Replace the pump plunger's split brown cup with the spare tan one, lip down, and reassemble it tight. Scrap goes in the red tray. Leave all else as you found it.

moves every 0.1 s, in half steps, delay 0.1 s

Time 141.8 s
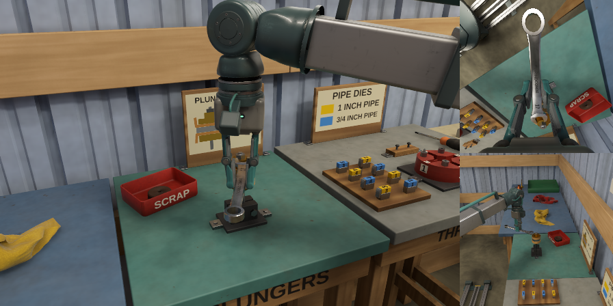C522 R502562375500600500401500512017e525509365

R496500530
R497500527
R497498524
R498500517
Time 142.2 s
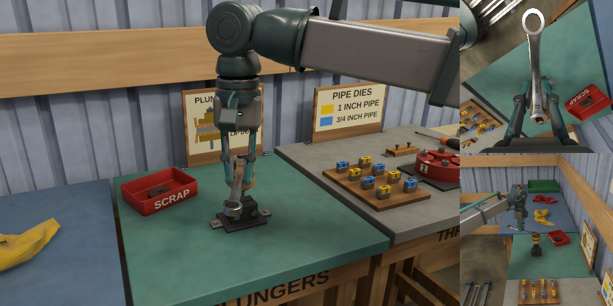C522 R502562380500600500401500512017e524509369

hold
hold
hold
hold
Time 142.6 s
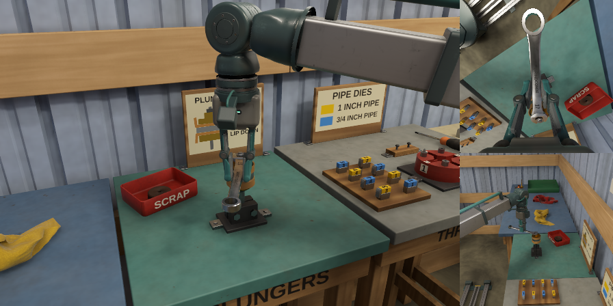C522 R501562382500600500401500512017e524509371

R488498502500514500500
R477498504500530500500
R467498507500540500500
R465500508500544500500
R465500510500546500500
